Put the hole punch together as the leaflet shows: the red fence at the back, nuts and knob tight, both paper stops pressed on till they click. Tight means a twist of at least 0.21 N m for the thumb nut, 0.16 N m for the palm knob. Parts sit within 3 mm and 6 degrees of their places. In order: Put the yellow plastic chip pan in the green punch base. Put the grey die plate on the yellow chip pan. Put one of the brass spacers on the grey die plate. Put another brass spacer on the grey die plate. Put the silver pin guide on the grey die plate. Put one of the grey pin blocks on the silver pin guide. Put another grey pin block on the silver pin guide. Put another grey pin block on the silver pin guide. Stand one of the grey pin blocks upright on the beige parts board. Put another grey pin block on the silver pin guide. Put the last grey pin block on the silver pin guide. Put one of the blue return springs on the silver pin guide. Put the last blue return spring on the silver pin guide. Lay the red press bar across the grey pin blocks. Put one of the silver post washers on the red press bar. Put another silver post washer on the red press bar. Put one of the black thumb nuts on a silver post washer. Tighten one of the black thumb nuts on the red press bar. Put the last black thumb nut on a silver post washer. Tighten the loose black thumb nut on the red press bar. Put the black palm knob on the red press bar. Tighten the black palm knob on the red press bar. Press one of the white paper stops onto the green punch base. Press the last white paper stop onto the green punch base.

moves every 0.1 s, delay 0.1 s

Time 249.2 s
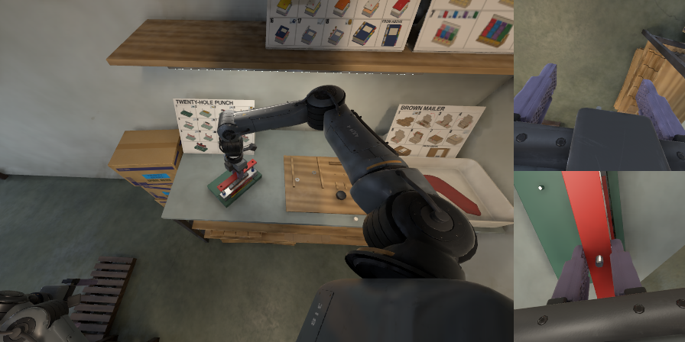C557 R479674356500600500569500428027e547580353 L366670239500600500501500600094e440637193

R500505500
R500505500
R501505500
R500505500
R500505500
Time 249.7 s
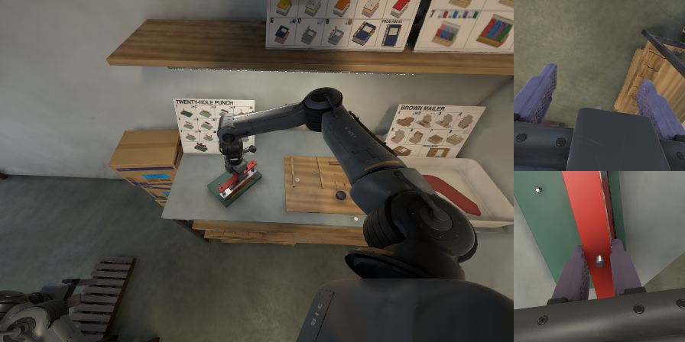C557 R479677356500600501569500428027e546581352 L366670239500600500501500600094e440637193

R500504500
R500504500
R500505500
R500505501e496498500
R500505501e496498500
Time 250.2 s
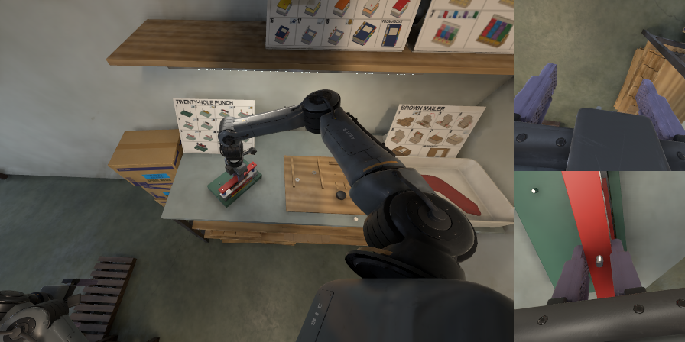C557 R479680356500600501570500428027e546582352 L366670239500600500501500600094e440637193

R500504500e497502500
R500505500
R500505500
R500505500
R500505500
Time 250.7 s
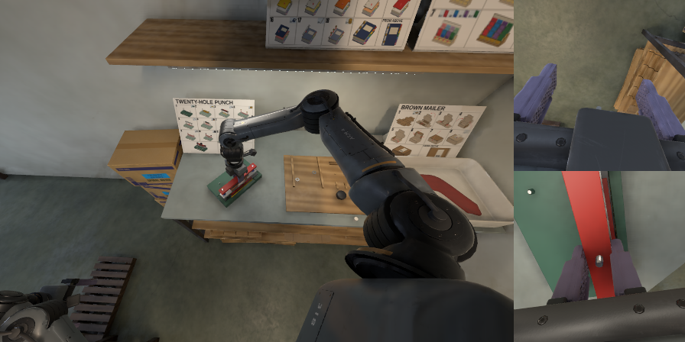C557 R479683356500600501569500428027e545582352 L366670239500600500501500600094e440637193

R500504500
R500504500
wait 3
R500500500500500500515
R500500500500500500510
hold
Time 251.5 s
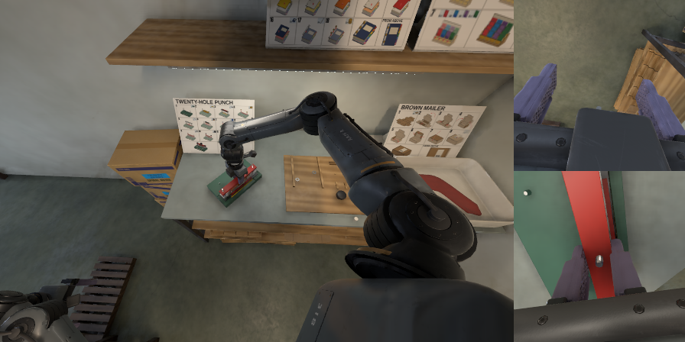C557 R479685356500600500569500428027e545583352 L366670239500600500501500600094e440637193

hold
hold
hold
R500494500
R500484500
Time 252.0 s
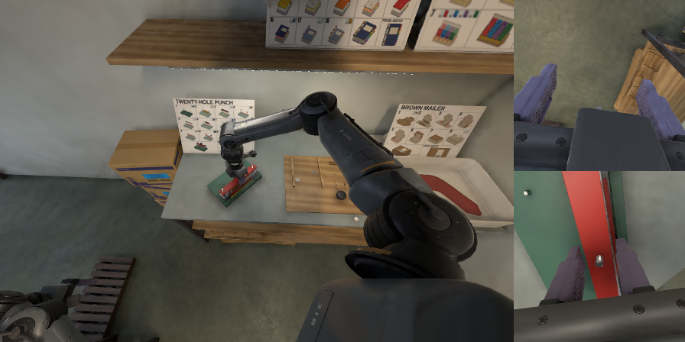C557 R479685356500600501569500428037e545583352 L366670239500600500501500600094e440637193

R507476501500502500495
R518473503500505499500
R533478505500509499500
R548489506500514500500
R557498507500516500500
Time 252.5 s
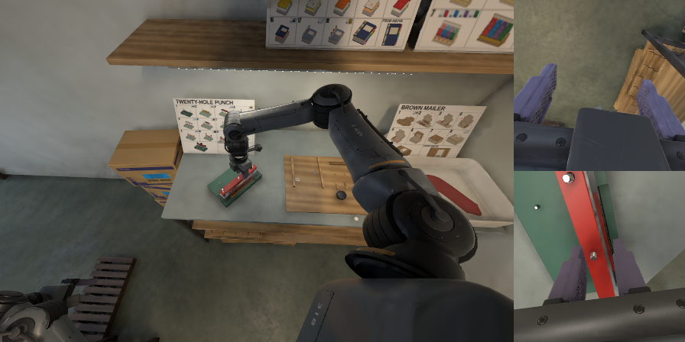C557 R490673357501600501562500421032e561578354 L366670239500600500501500600094e440637193

R559503507499517500500
R557506508499517500500
R557510508500517500500
R557514507500516500500
R556517506500516500500
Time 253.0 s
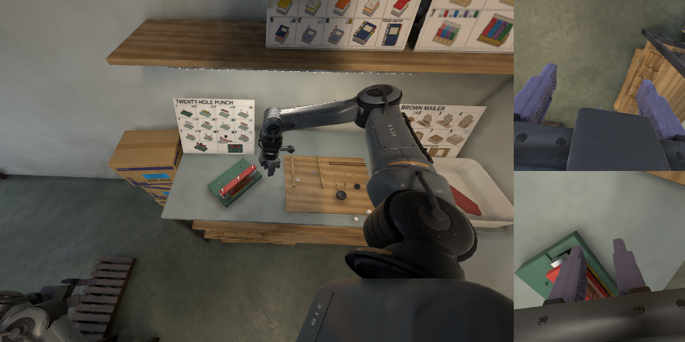C557 R522676361500600500533500406032e590577348 L366670239500600500501500600094e440637193

R554518507500516500500
R552518507500515500500
R547517506500514500500
R540514505500512500500
R529511504500508500500
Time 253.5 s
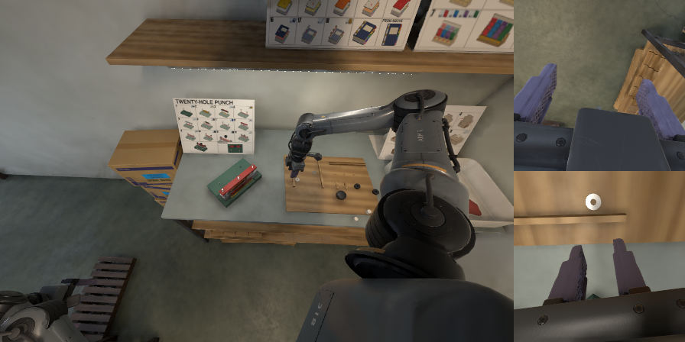C557 R550686364501600500505500400032e607575340 L366670239500600500501500600094e440637193

R517510503500505500500
R508507501
hold
hold
R500500500
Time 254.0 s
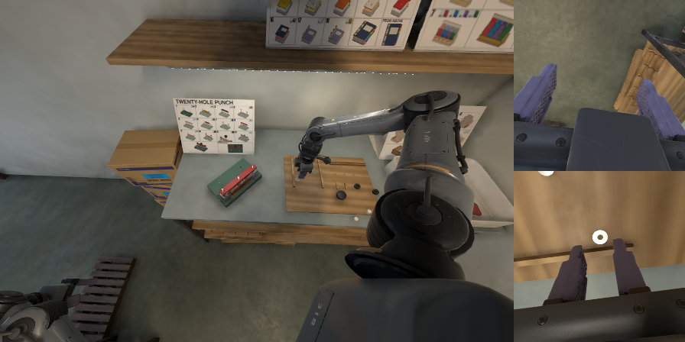C557 R557689365501600500499500400032e608574339 L366670239500600500501500600094e440637193

hold
R500506500
R499516500
R499523500500500501500
R500525500
R501522500
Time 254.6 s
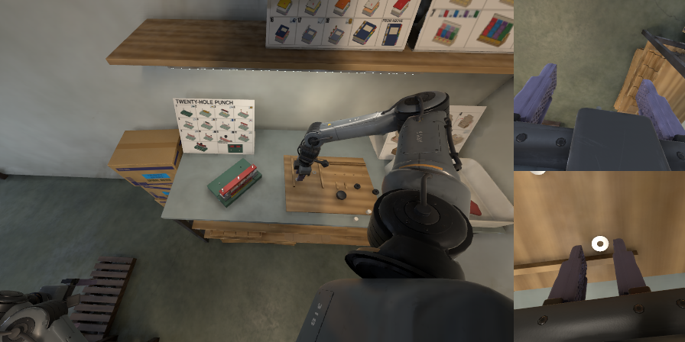C557 R556698365500600500499500400032e604577341 L366670239500600500501500600094e440637193

R500516500
R500509500
R500504500
hold
R500500500500500500468
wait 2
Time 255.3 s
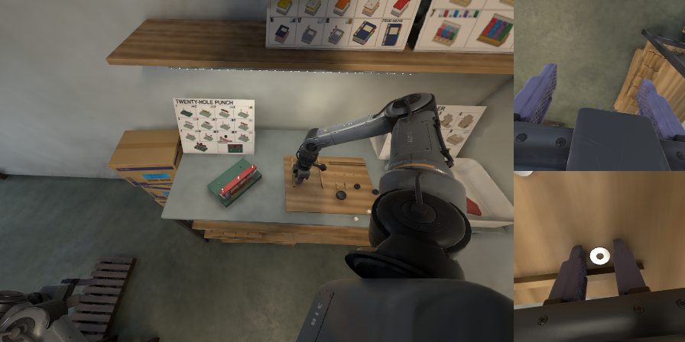C557 R556703365500600500499500400032e602579343 L366670239500600500501500600094e440637193

hold
hold
hold
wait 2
R500489500
R499476500
